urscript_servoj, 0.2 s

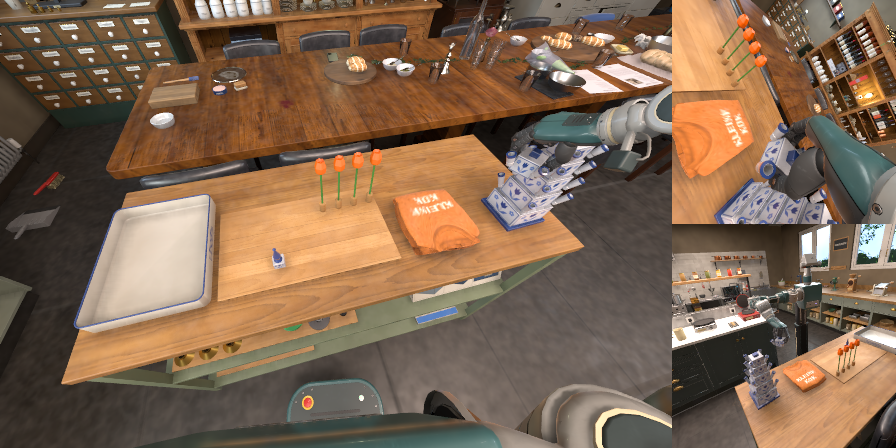R joints 69 89 -62 92 105 -55 -45, 523 -471 285, 24 -17 -96, 77 63 8, 42, tips 15 18 124, 23 75 125, 6 75 125, -10 42 56, -22 42 51. Torso joints 770. Base. Camera 125 -12 642, 59 -4 -81, -7 -100 0
servoj([1.2014, 1.5554, -1.0781, 1.6041, 1.8283, -0.9609, -0.7866])
rq_move(143)
set_thumb([0.015, 0.018, 0.124])
set_index([0.023, 0.075, 0.125])
set_middle([0.006, 0.075, 0.125])
set_ring([-0.010, 0.042, 0.056])
set_little([-0.022, 0.042, 0.051])
set_torso([0.770])
set_base([0.000, 0.000, 0.0000])

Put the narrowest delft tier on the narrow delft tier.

servoj([1.2473, 1.5067, -1.0244, 1.4717, 1.7221, -1.0439, -0.6985])
rq_move(182)
set_thumb([0.017, 0.050, 0.115])
set_index([0.022, 0.058, 0.122])
set_middle([0.005, 0.060, 0.121])
set_ring([-0.011, 0.042, 0.057])
set_little([-0.021, 0.042, 0.051])
set_base([0.000, 0.000, 0.0002])
